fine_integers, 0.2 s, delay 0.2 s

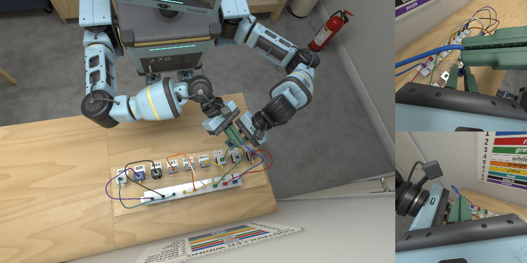R 547 147 1206, 70 50 -51, 59 -81 1, 2. L 534 147 1126, 22 -64 -74, -87 -47 15, 15. Base. Camera 706 -73 1847, -31 14 -94, 19 98 9
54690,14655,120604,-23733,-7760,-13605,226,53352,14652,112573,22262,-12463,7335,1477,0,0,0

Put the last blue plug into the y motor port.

54690,14653,120611,-23731,-7759,-13609,2426,53345,14660,112561,22260,-12469,7349,0,0,-1,0
